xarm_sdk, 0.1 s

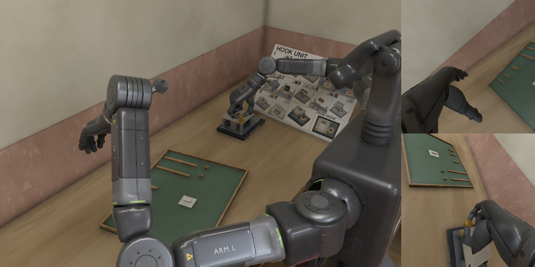R 544 -306 97, 0 0 -100, 55 83 0, 8, tips 18 31 106, 18 63 108, 7 45 63, -10 43 56, -22 42 51. L 480 333 325, 0 0 -100, -100 0 0, 96, tips 15 12 123, 21 -106 124, 4 -106 125, -13 -107 122, -28 -104 102. Base. Camera -126 750 845, 53 -65 -55, -78 -63 -1
right.set_servo_cartesian([544.3, -305.7, 97.2, 179.9, -0.2, 146.3])
right.set_gripper_position(71)
right.move_thumb(17.6, 30.7, 106.1)
right.move_index(18.0, 62.8, 107.6)
right.move_middle(6.7, 44.6, 62.8)
right.move_ring(-9.9, 42.8, 55.9)
right.move_little(-21.7, 41.6, 51.1)
left.set_servo_cartesian([480.2, 332.7, 325.4, 180.0, -0.1, -90.0])
left.set_gripper_position(850)
left.move_thumb(15.1, 12.0, 123.1)
left.move_index(21.1, -105.7, 124.2)
left.move_middle(4.0, -106.2, 125.3)
left.move_ring(-12.5, -106.9, 121.5)
left.move_little(-28.1, -104.4, 102.2)
base.move(0.0, 0.0, 0.0)

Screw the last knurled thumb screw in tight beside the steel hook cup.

right.set_servo_cartesian([547.9, -347.3, 101.0, 179.9, -0.3, 156.8])
right.set_gripper_position(0)
right.move_thumb(17.7, 36.0, 103.8)
right.move_index(19.1, 56.5, 104.5)
right.move_ring(-10.0, 43.1, 55.7)
right.move_little(-21.3, 41.6, 51.1)
left.set_servo_cartesian([480.4, 332.7, 325.3, 180.0, -0.1, -90.0])
